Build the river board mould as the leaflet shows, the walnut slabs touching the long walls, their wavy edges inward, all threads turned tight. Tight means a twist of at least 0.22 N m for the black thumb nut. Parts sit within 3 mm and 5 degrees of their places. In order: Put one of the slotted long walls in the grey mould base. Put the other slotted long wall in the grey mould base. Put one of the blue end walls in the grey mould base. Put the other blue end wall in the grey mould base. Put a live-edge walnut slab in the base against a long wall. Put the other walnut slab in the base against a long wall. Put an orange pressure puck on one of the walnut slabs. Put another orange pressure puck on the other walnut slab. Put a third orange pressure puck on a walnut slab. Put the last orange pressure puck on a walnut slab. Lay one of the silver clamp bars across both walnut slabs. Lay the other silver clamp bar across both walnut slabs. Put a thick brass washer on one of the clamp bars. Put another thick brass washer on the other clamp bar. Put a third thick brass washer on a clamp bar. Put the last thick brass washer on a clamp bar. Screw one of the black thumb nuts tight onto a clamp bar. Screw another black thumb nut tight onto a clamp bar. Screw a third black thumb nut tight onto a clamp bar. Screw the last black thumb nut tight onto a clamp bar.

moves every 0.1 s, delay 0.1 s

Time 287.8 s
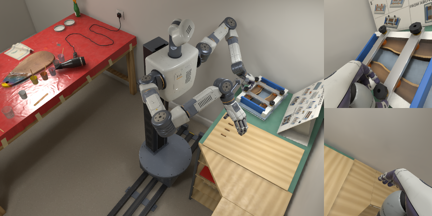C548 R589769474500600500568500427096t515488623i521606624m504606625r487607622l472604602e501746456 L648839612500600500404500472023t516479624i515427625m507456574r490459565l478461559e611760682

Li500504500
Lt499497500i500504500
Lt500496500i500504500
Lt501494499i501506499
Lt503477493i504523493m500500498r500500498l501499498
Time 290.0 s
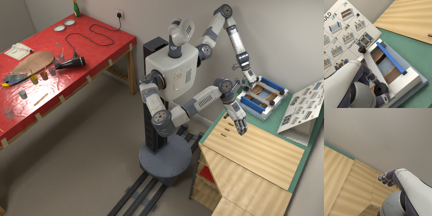C548 R589769474500600500568500427096t515488623i521606624m504606625r487607622l472604602e501746456 L648839612500600500436500577011t524470623i515432625m507455563r490458556l478458551e599738684

Lt490461480i508544476e499501501
hold
L500500499
hold
Lt495469487i506535484
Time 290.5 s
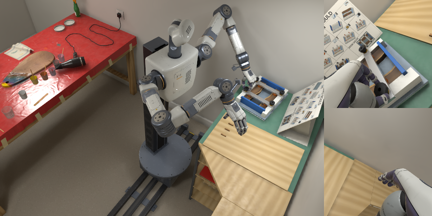C548 R588769474500600500568500427096t515488623i521606624m504606625r487607622l472604602e501746456 L648839612500600500435500576012t523470624i515432625m507455563r490458556l478458551e599738684

Lt496489497i502513497
L500499499t500501500i500499500
Lt499503500i500496500
Lt499504500i500495500
L499498500t494511500i500490500m500501505r500500503l501502502
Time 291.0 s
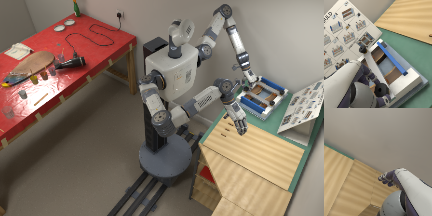C548 R589769474500600500568500427096t515488623i521606624m504606625r487607622l472604602e501746456 L648839612500600500435500576017t524474624i515429625m507455563r490458556l478458551e599738684

L499497500t492511500i500494500m500502507r500501504l500501503
L500491500t493506500i500498500m499502507r500500505l501502505
L500484500m499500506r500501504l500501503
L500473501m500499504r499500503e494464486
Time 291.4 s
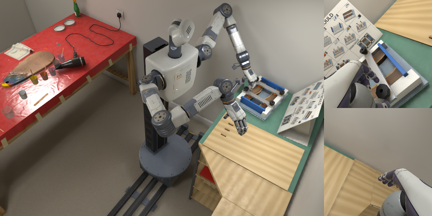C548 R589769474500600500568500427096t515488623i521606624m504606625r487607622l472604602e501746456 L648836612500600500435500576029t516484624i515423625m506458570r490458561l479460555e599736683

L500464501t499499500m500499503l500500502e491451478
L500461500r500500502e482465489
L500462499
L499468499r500500502l500500502
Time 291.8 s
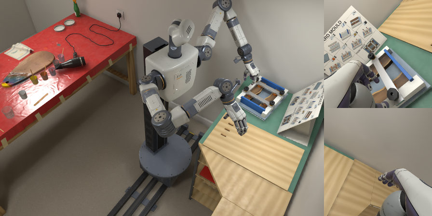C548 R588769474500600500568500427096t515488623i521606624m504606625r487607622l472604602e501746456 L648822612500600501435500576028t515483624i515424625m506457574r490459564l478460557e594720677

L499477500r500501501
L500487500r500501501
Lr500501501l501501501
hold
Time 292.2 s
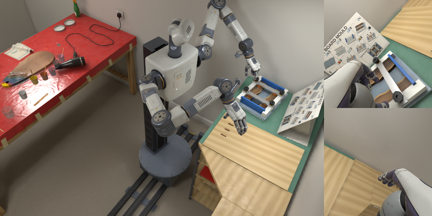C548 R588769474500600500568500427096t515488623i521606624m504606625r487607622l472604602e501746456 L648813612500600500435500576028t515483624i515424625m506457574r490459565l478460559e586721681

hold
hold
hold
hold
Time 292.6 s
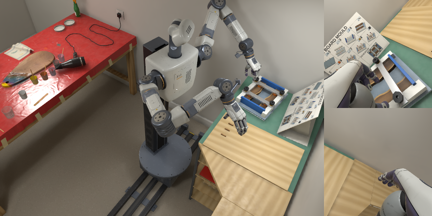C548 R588769474500600500568500427096t515488623i521606624m504606625r487607622l472604602e501746456 L648813612500600500435500576028t515483624i515424625m506457574r490460566l479461560e586721682

hold
hold
hold
hold
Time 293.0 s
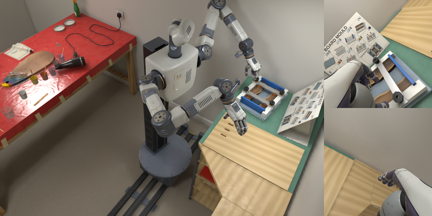C548 R589769474500600500568500427096t515488623i521606624m504606625r487607622l472604602e501746456 L648813612500600500435500576028t515483624i515424625m506457574r490460566l479461560e586721682

hold
hold
hold
hold
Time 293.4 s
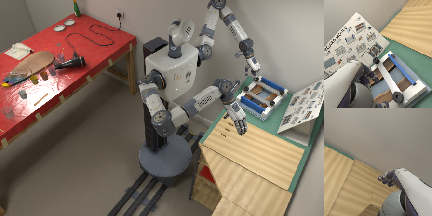C548 R588769474500600500568500427096t515488623i521606624m504606625r487607622l472604602e501746456 L648813612500600500435500576028t515483624i515424625m506457574r490460566l479461560e586721682

done
